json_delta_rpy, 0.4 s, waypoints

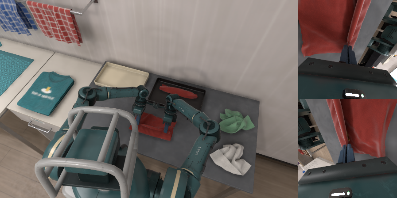R 430 -94 42, -51 0 -86, 86 4 -50, 2. L 426 82 44, -51 -1 -86, -86 -6 51, 2. Base. Camera -62 -192 1122, 52 21 -83, 33 -94 -3

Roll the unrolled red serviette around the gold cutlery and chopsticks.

{"right": {"position": {"x": 4.4, "y": -1.1, "z": -14.1}, "rotation": {"roll": -0.4, "pitch": 1.2, "yaw": 0.4}}, "left": {"position": {"x": 4.3, "y": 0.2, "z": -14.1}, "rotation": {"roll": 0.2, "pitch": 1.3, "yaw": 0.1}, "grip": 0.00}}
